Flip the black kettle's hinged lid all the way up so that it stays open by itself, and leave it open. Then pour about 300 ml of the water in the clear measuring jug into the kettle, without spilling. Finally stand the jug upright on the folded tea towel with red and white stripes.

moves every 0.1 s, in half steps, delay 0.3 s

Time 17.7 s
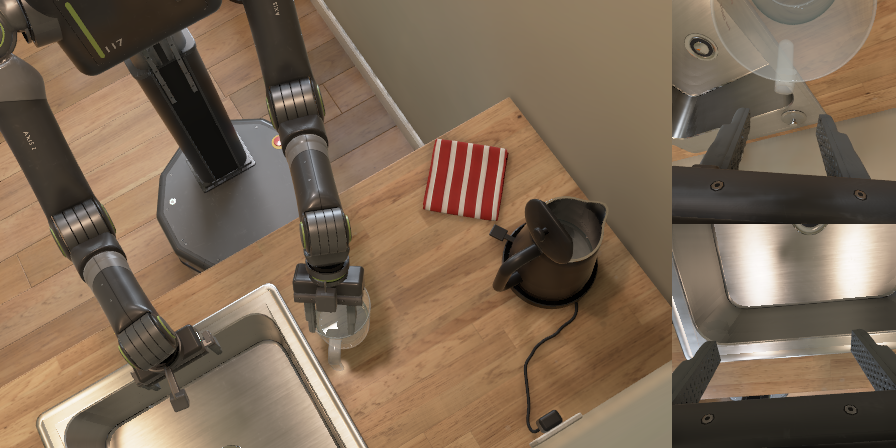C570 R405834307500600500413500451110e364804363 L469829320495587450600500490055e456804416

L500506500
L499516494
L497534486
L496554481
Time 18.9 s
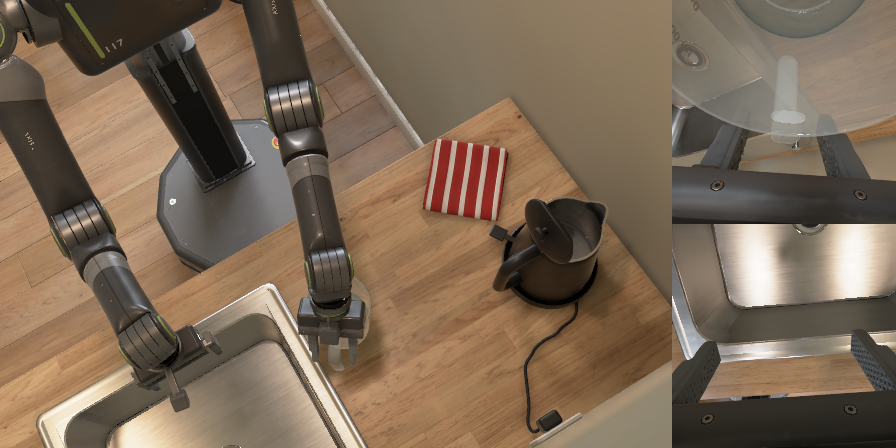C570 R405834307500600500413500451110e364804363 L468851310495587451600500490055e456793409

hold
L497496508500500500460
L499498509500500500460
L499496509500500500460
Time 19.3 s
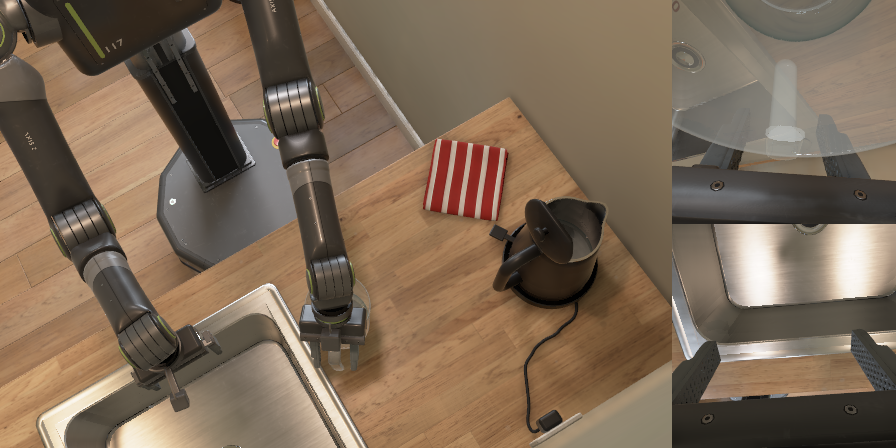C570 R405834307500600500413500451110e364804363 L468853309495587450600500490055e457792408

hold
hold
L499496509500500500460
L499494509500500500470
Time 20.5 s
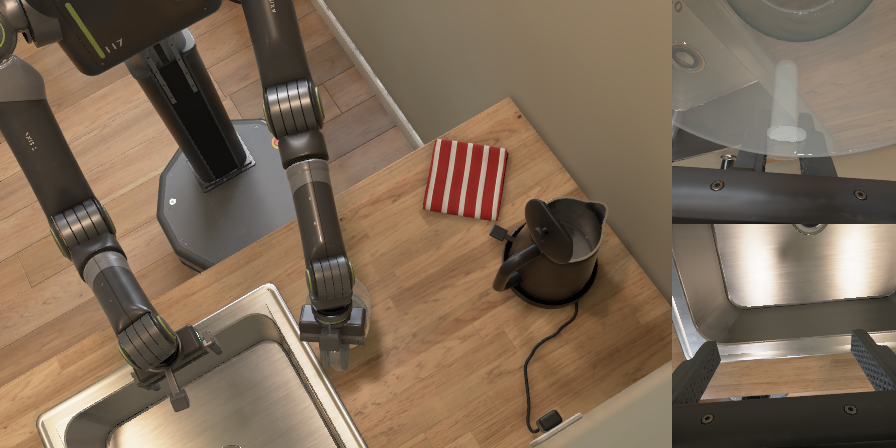C570 R405834307500600500413500451110e364804363 L468853309496587451600500491022e457791408

hold
L499490509
L502482508498498499500
L509474511500492500500
L521470515502482501500
L543470522503468499500
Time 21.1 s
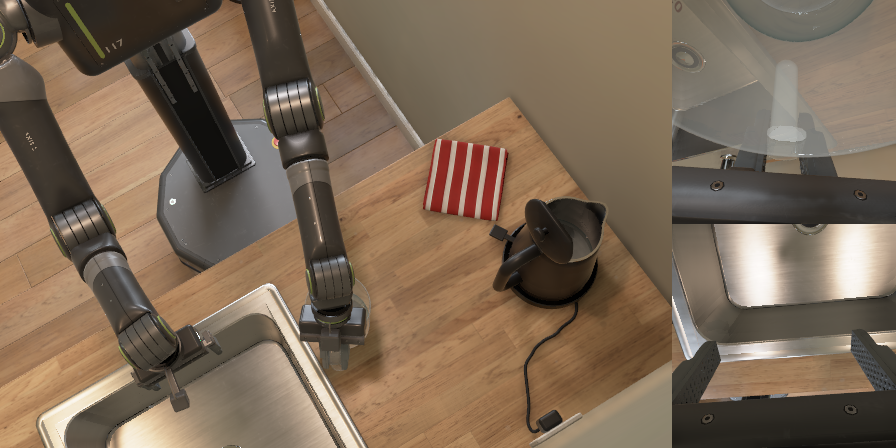C570 R405834307500600500413500451110e364804363 L468853309496586450600500491022e456793409

L562476530503454499500
L576482535502442501500
L581490541502436501500
L584492548503434499500
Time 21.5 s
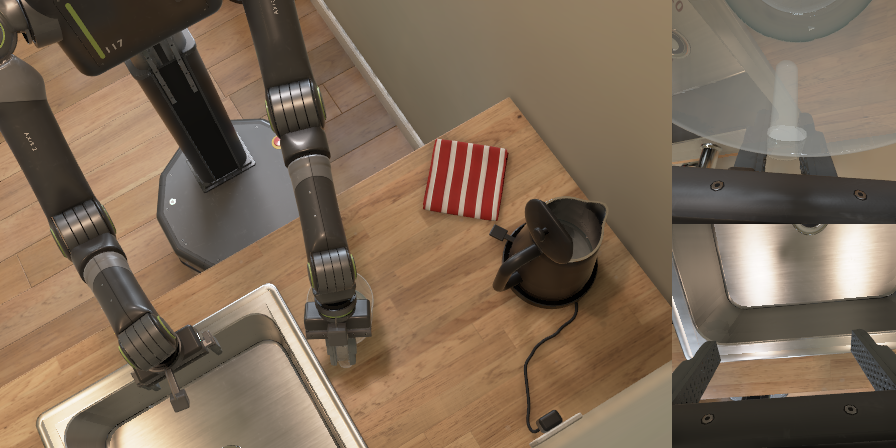C570 R405834307500600500413500451110e364804363 L478847312508586450599500515022e458798412

L582494554503434499500
L576492559502434501500
L570494565502432501500
L564494570502432501500
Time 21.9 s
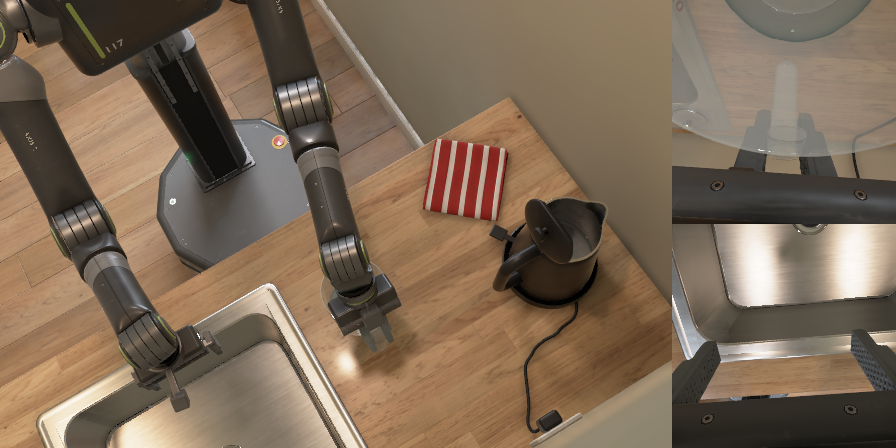C570 R405834307500600500413500451110e364804363 L494846320528586458583500556022e461800415

L557496573502434501500
L553496575502434501500
L545496577501434503500
L536496578501432503500
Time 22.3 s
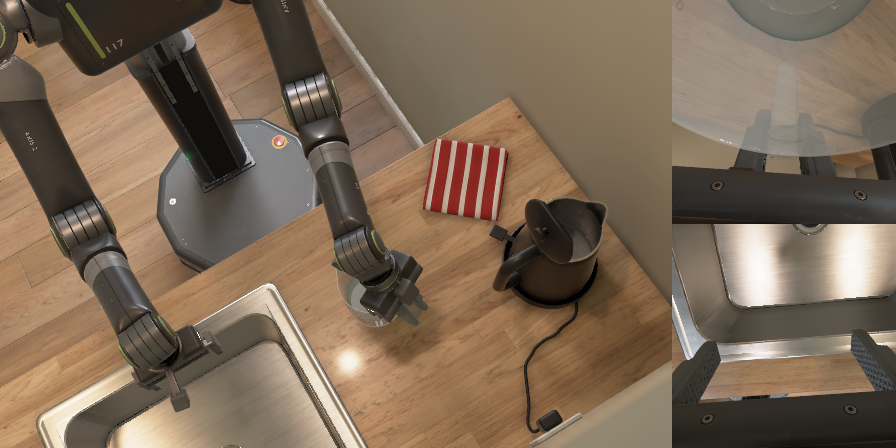C570 R405834307500600500413500451110e364804363 L511846335547586480538500592022e464802417

L532496577501432503500
L523498576501434503500
L516500576501434503500
L509500569501438503500
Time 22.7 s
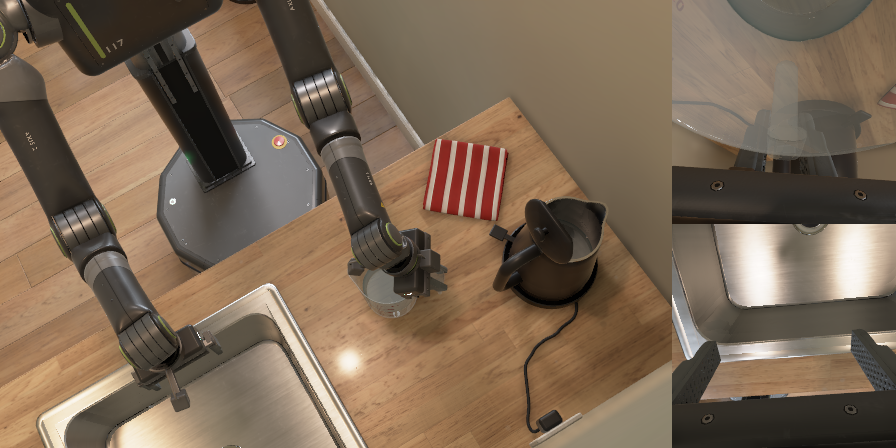C570 R405834307500600500413500451110e364804363 L520847349551586503493501600022e469801418

L504502561499444504500
L501506549498456503500
L498510535499468502500
L496512519499484502500
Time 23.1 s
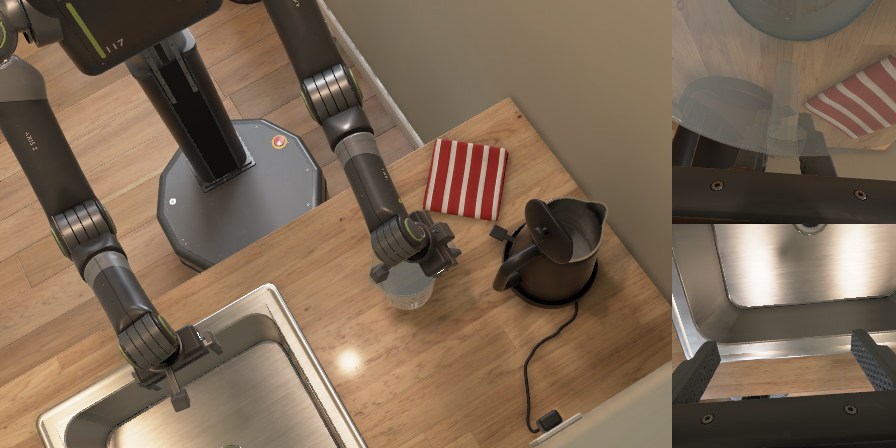C570 R405834307500600500413500451110e364804363 L524848364543586527447500585022e474799419

L494510508498494503500
L495508504
L496502502
hold
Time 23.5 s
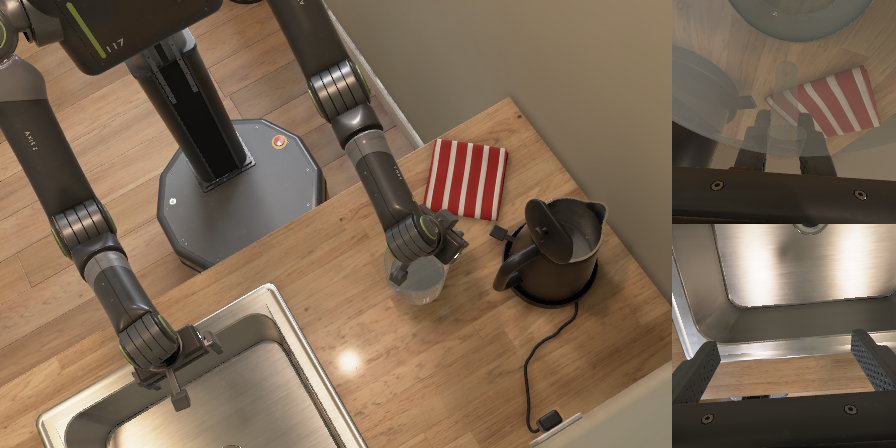C570 R405834307500600500413500451110e364804363 L524851370537586536431500572022e475798419

L497498505
hold
hold
L497500505501500498525
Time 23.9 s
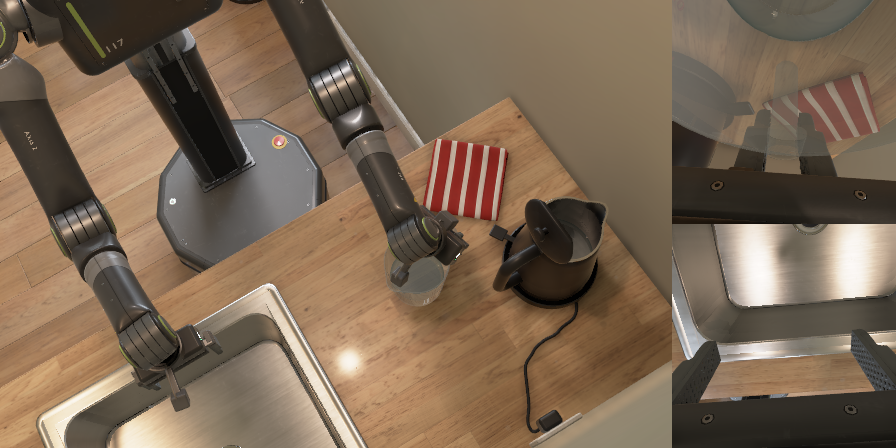C570 R405833307500600500413500451110e364804363 L524852370536587535430500572022e476798419

hold
hold
hold
hold
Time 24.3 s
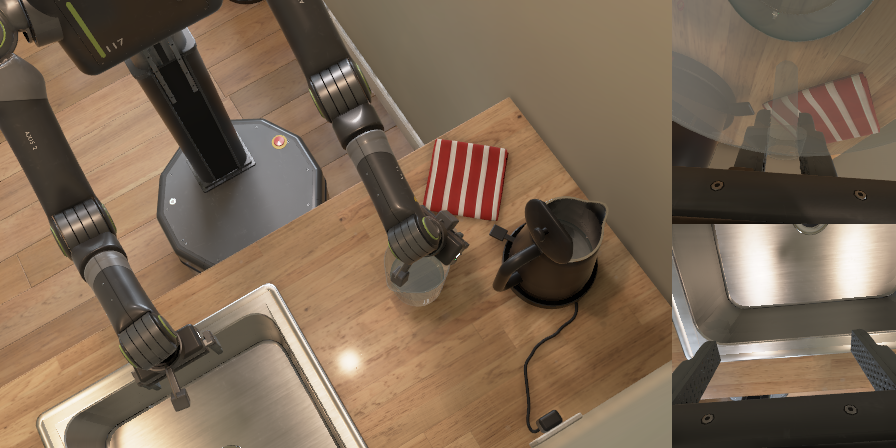C570 R405833307500600500413500451110e364804363 L524853370536587535430500572022e476797419

R499498502
hold
hold
L498494506
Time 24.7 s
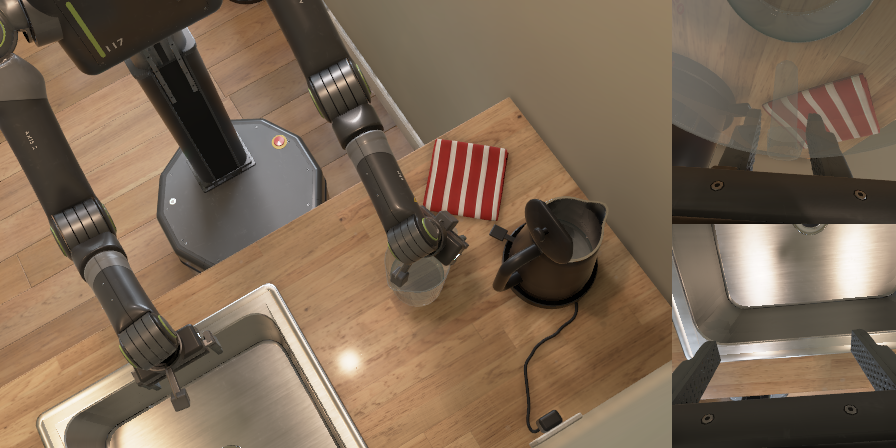C570 R405834307500600500413500451110e364804363 L524853370536587535430500572047e476797419

L494486501
L489476495
L482460488497500501500
L477442480494500501500
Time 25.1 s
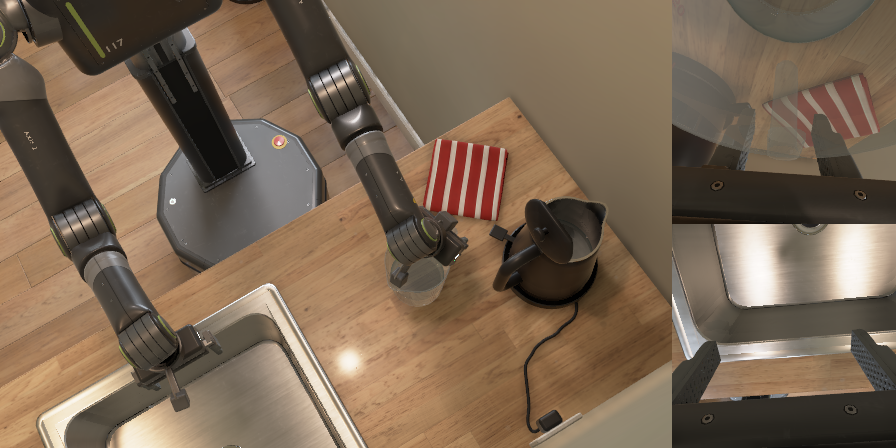C570 R405833307500600500413500451110e364804363 L524852370536586535430500572047e475797419

L476432474487498501500
L479428471477496501500
L486434471464496502500
L493440476456498504500
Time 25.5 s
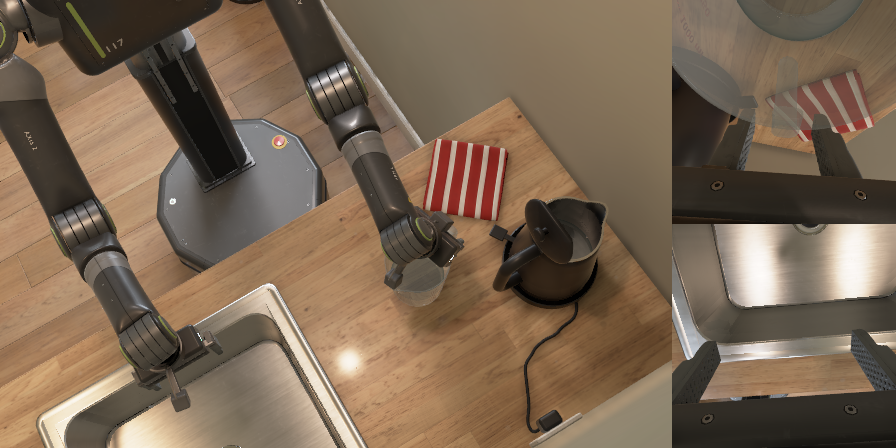C570 R405833307500600500413500451110e364804363 L520841364535588531430503571047e474796417

L495450482452500503500
L492458487447504503496
L489470495444510503500
L487480501444514503488
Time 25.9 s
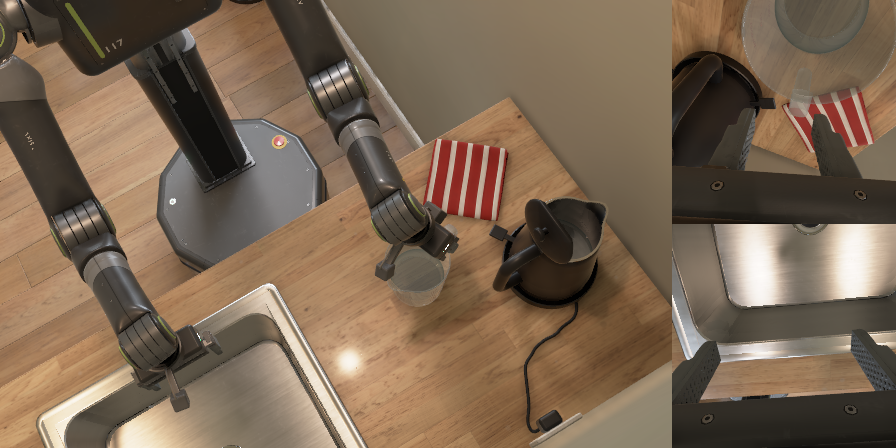C570 R405833307500600500413500451110e364804363 L517827358533594502429524566047e476802423

L481494506444516500500
L474504514442520499491
L465508522441520501500
L458508529440520503500
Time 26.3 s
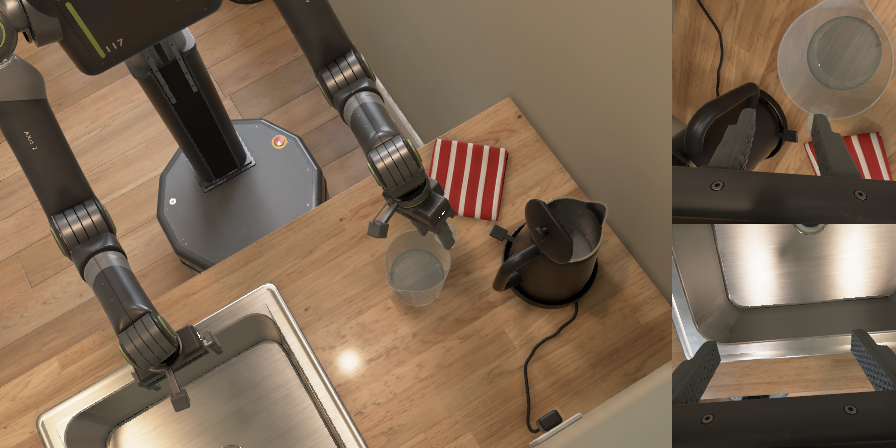C570 R405833307500600500413500451110e364804363 L515823357530589465433546558035e478815438

L452508538439518504500
L449504543439512507500
L456498547441504513500
L465494551440498517500
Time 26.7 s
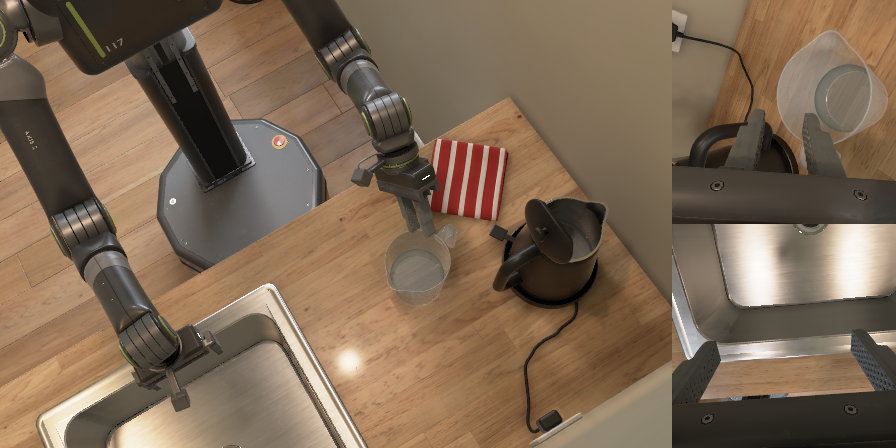C570 R405833307500600500413500451110e364804363 L505825364519559422440570539031e473830466

L482492555443490519500
L499496555445482523500
L516504552449474528500
L531516547456468533500
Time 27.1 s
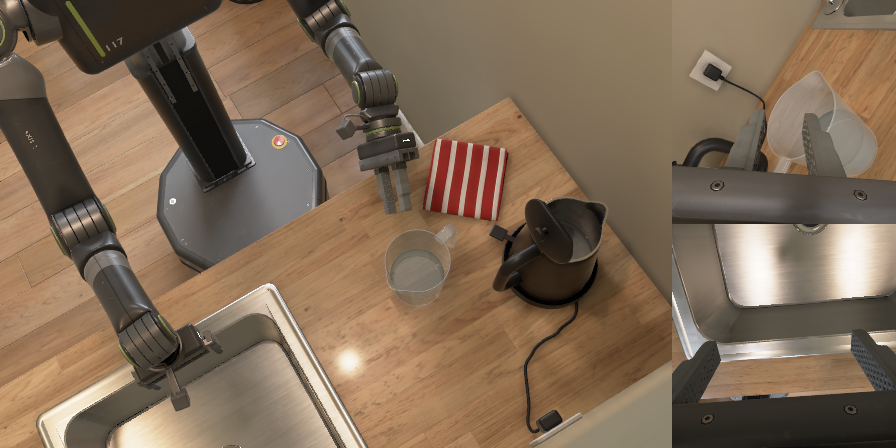C570 R405833307500600500413500451110e365804363 L498823375516522404431572505031e461836491

L540532537462464535500
L545546526467462538500
L541560511472462541500
L533572498476464542500
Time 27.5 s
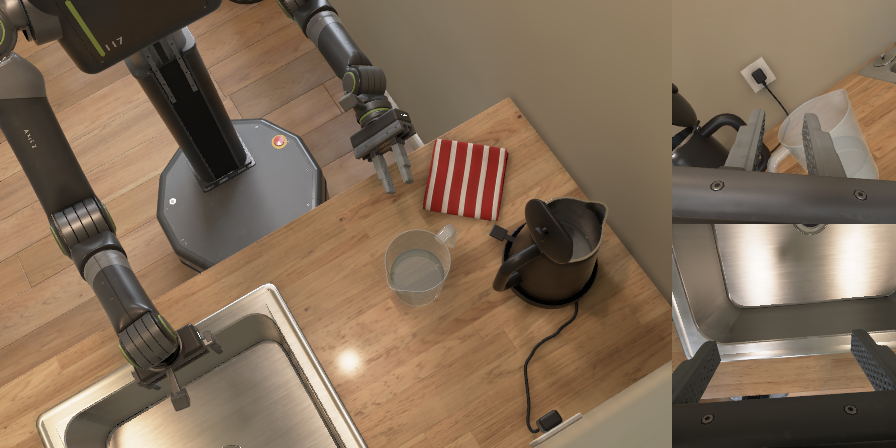C570 R405833307500600500413500451110e365803363 L503825384533497405420553471031e449837500

L520574489480468540500
L509570484485472536500
L501552484491480528500
L498534489495490518500
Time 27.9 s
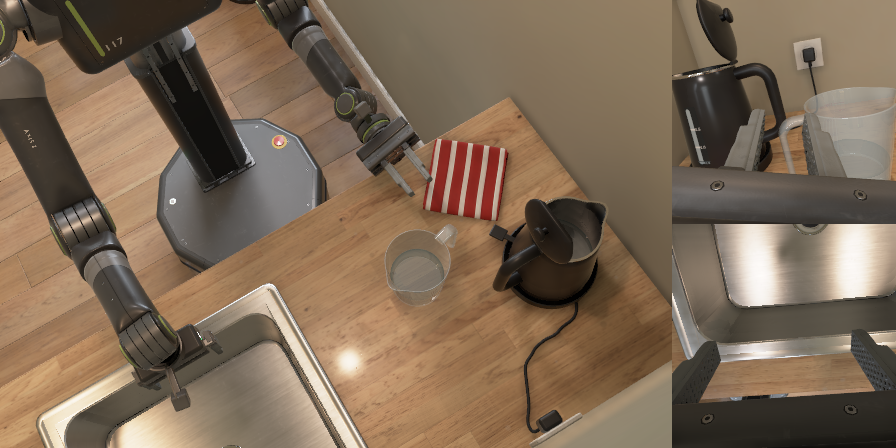C570 R405833307500600500413500451110e365803363 L512839385559493420422519441031e441838491

L498516496499496509500
hold
L498500503500500500500
hold
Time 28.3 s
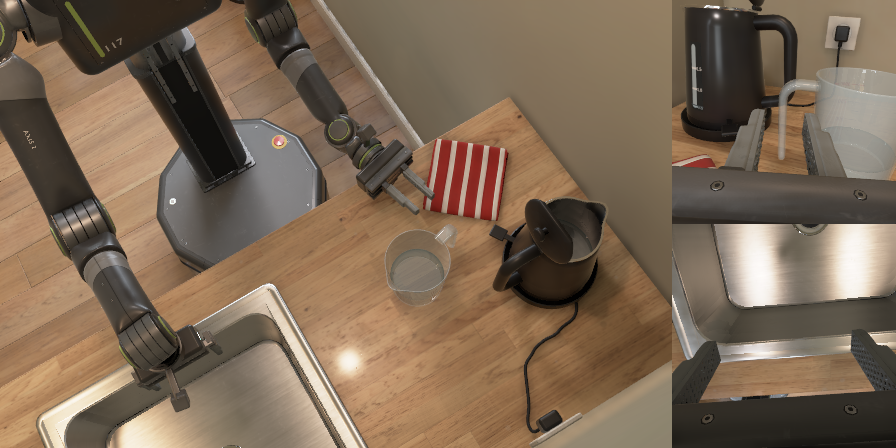C570 R405834307500600500413500451110e365804363 L512849382569500428428500431031e438838485

hold
hold
hold
L498496499
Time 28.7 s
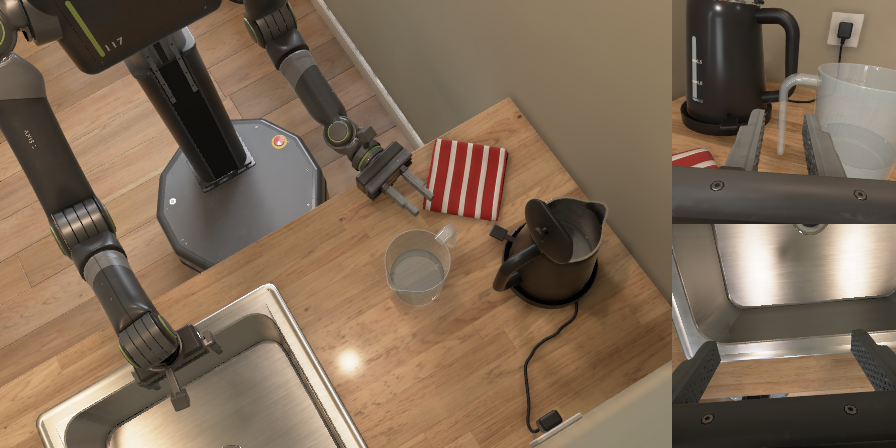C570 R405833307500600500413500451110e365804363 L512849382570500428428500430031e438838485

hold
L497498501
hold
hold
hold
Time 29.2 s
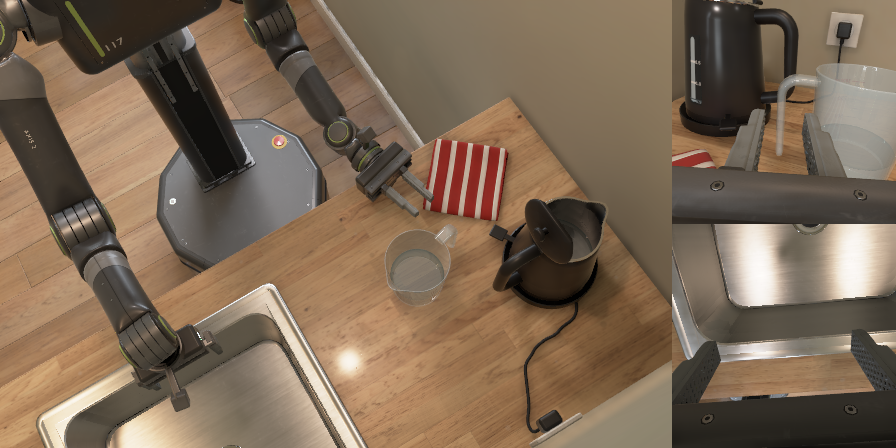C570 R405833307500600500413500451110e365804363 L512849382569500428428500431031e438838485

L505502496
L513506487
L527512475
L536518464
L541518461
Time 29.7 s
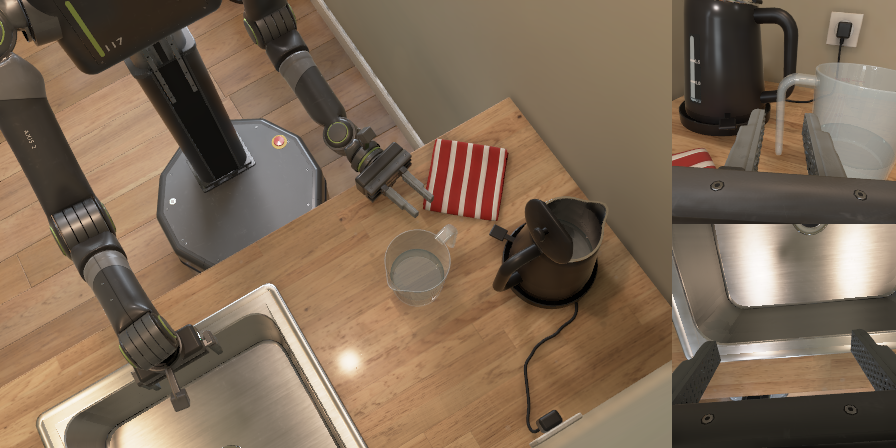C570 R405833307500600500413500451110e365804363 L513850380569500428428500431031e439838483

L539516461
L534510468500498500500
L527506475
L518502484
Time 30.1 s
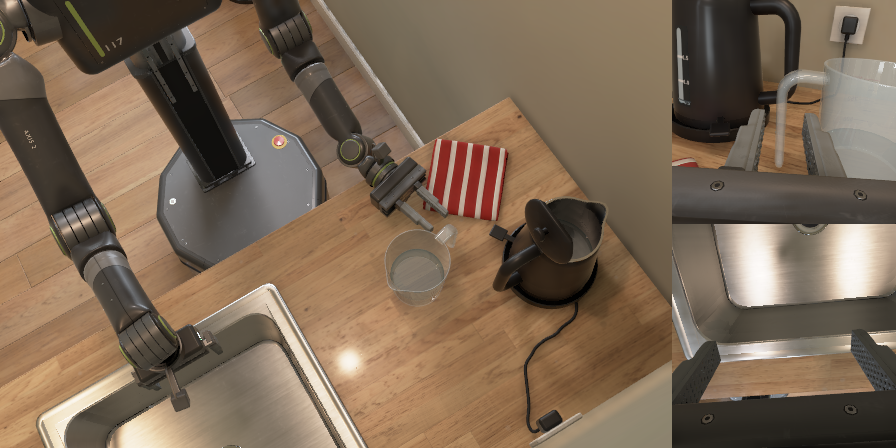C570 R406833307500600500413500451110e365804363 L521853372569500428428500431031e450837474

L511500491
hold
hold
L498498503500500500469
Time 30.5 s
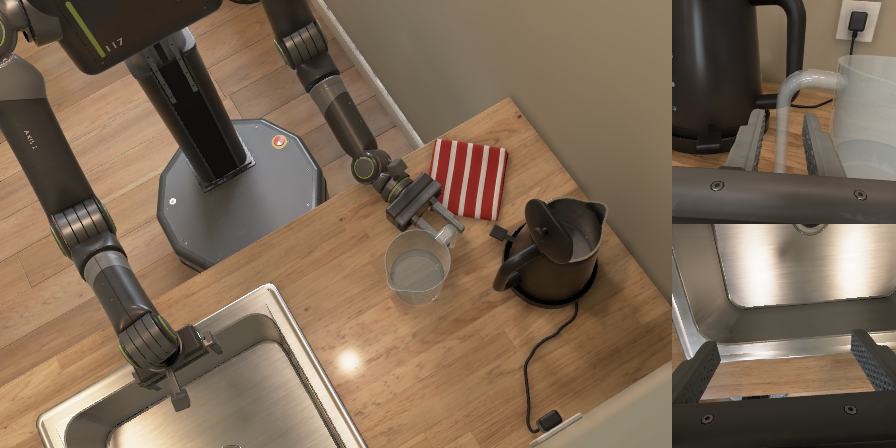C570 R405833307500600500413500451110e365804363 L527855367570500429429500430031e455835469

hold
hold
hold
hold
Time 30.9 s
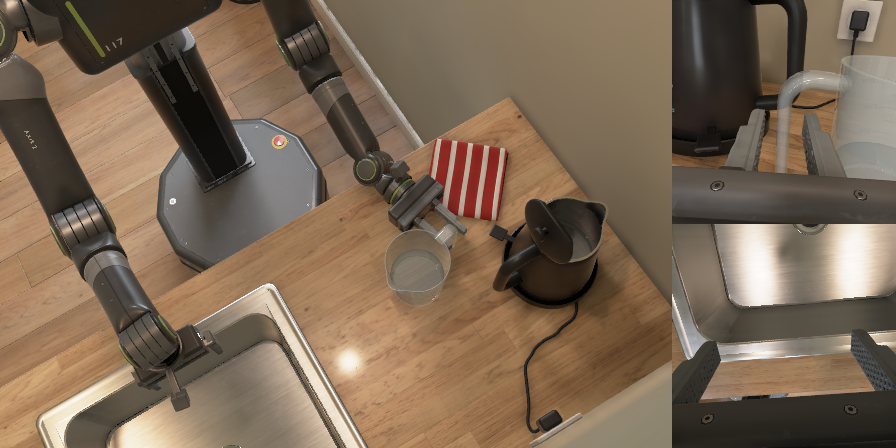C570 R405833307500600500413500451110e365804363 L527855367570500429429500430024e455835469

hold
L499500502
hold
hold
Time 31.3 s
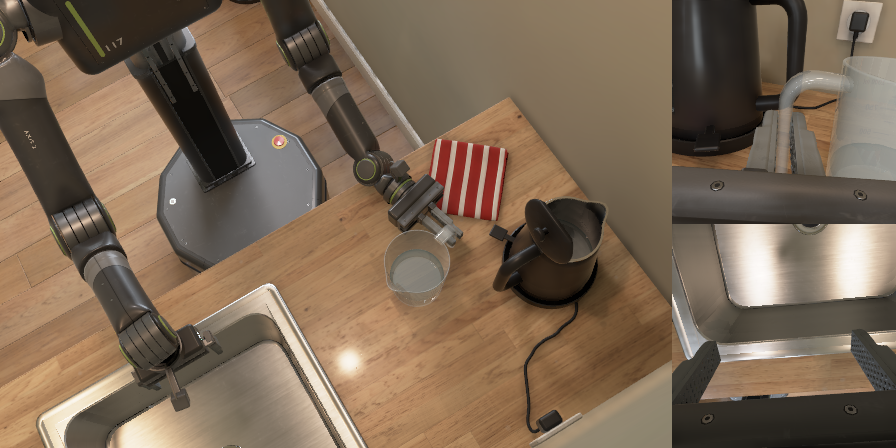C570 R405833307500600500413500451110e365804363 L527855367570500429429499430010e455835469

L499492502501500498500
L499486502
L501474503500500500500
L501462506496498502500
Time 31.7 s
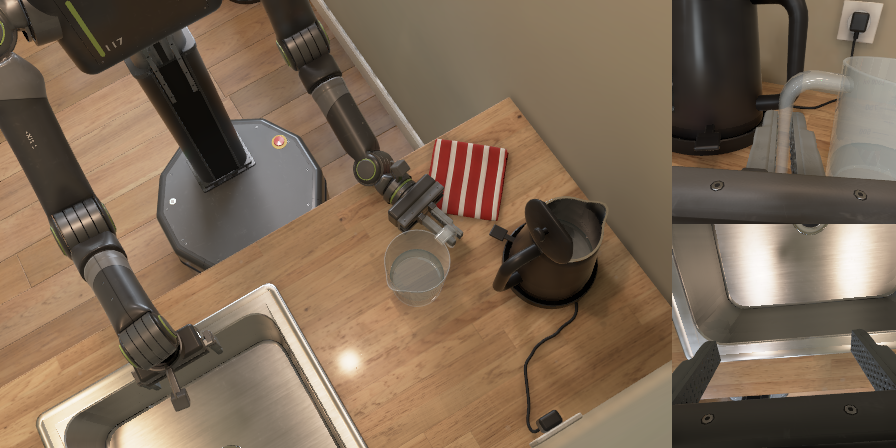C570 R405834307500600500413500451110e365804363 L527854367570500429429499430010e455835469

L501446513492496504500
L500438524492494504500
L501436542493490503500
L502442557493484503500
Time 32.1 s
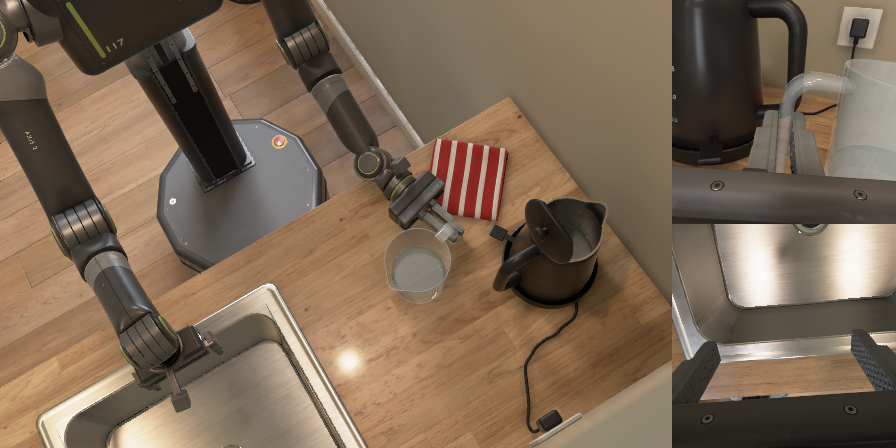C570 R406833307500600500413500451110e365804363 L527848368571500430430499429009e454836471

L506446572494478501500
L510448584497476501500
L513450591497472501500
L517450592498468499500
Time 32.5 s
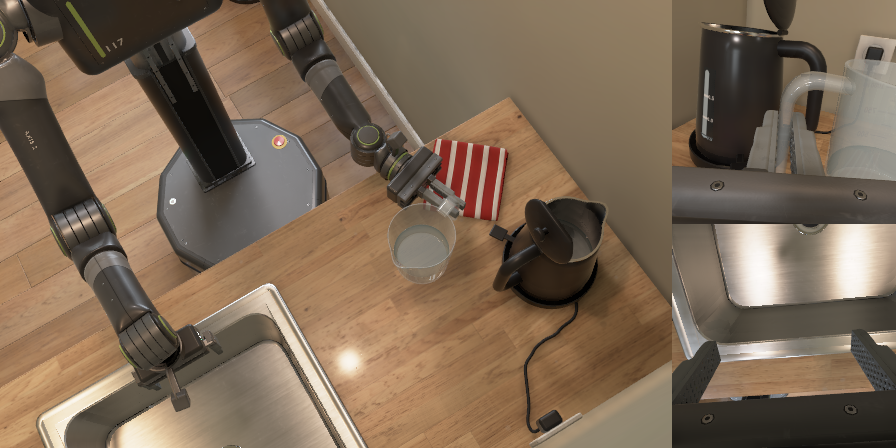C570 R405833307500600500413500451110e364804363 L529835382580500440440497420009e450838479

L524448589501466498500
L532448585504464498500
L539448578507462497500
L544450571509462497500
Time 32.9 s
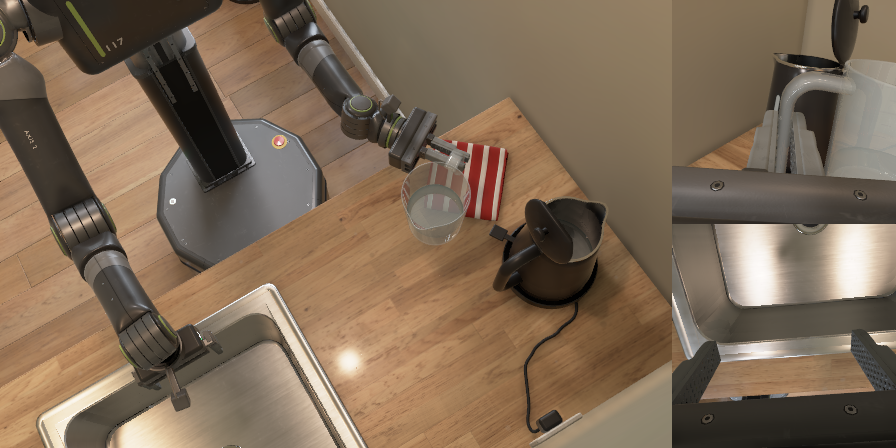C570 R405833307500600500413500451110e365804363 L533826399590500457457500410010e448838487

L550452558513462495500
L554452544518462495500
L557454529519464496500
L559458516523466499500
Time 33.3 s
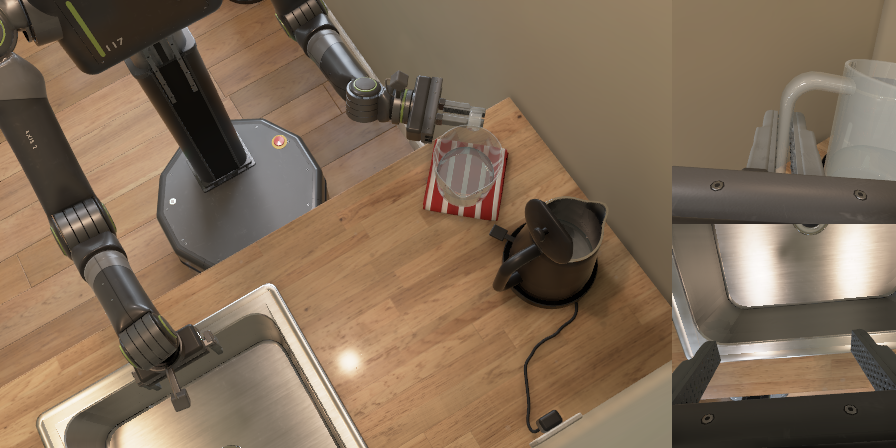C570 R406833307500600500413500451110e365804363 L543817414599501484484511402010e457837487

L562460506524468500500
L559462499524470500500
L551466496522476500500
L539470495518482502500
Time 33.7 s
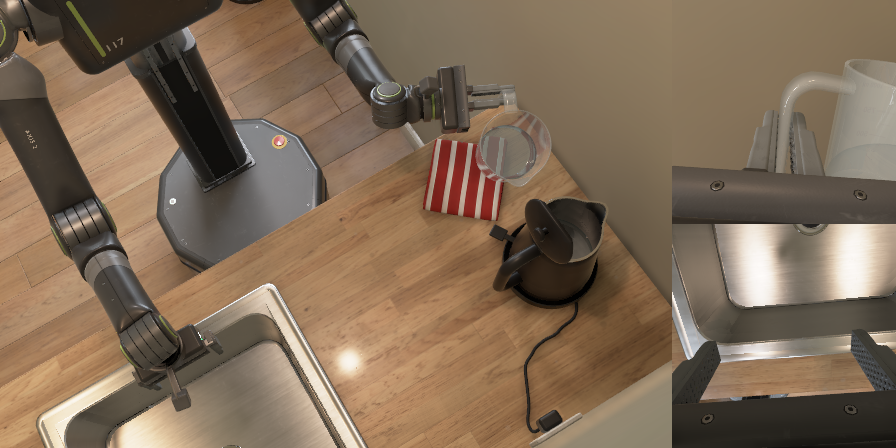C570 R406833307500600500413500451110e365804363 L558808418599501513512534407010e473832477

L525478495512488501500
L512484496506494499500
L503490499501498498500
hold
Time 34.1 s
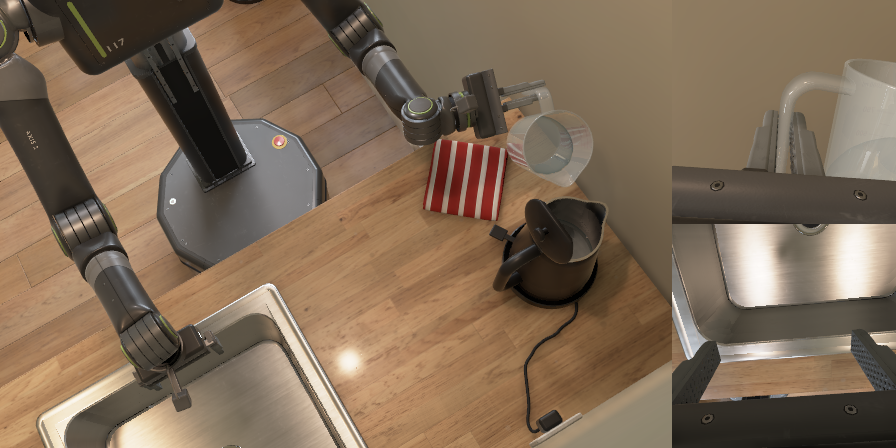C570 R406833307500600500413500451110e364804363 L566804417597500525522546414010e483825467

L496494502497500498500
hold
L497492498
L499482487504500501500
